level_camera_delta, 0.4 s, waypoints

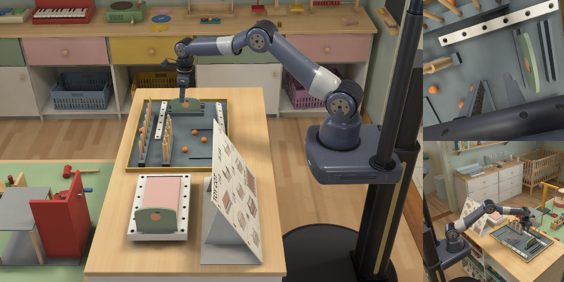R -146 1051 1797, -12 99 0, 2 0 100, 34. Base. Camera 1196, -1 58 81, 100 2 0

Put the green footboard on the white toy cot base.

R507532579500500496500
